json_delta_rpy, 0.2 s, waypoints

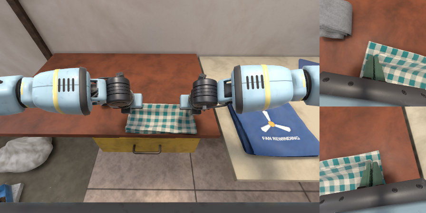R 566 -131 869, 48 0 -88, 0 -100 0, 4. L 567 119 875, 48 1 -88, 0 -100 -1, 1. Base. Head 0 50. Camera 175 0 1341, 64 0 -77, 0 -100 0

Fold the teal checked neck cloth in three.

{"right": {"position": {"x": 28.8, "y": -2.9, "z": -25.1}, "rotation": {"roll": -0.5, "pitch": -1.0, "yaw": -0.5}, "grip": 0.11}, "left": {"position": {"x": 28.8, "y": 1.9, "z": -25.1}, "rotation": {"roll": 0.5, "pitch": -1.0, "yaw": 0.0}, "grip": 0.11}, "base": {"forward": 0.1, "left": 0.1, "turn_left": 0.0}}
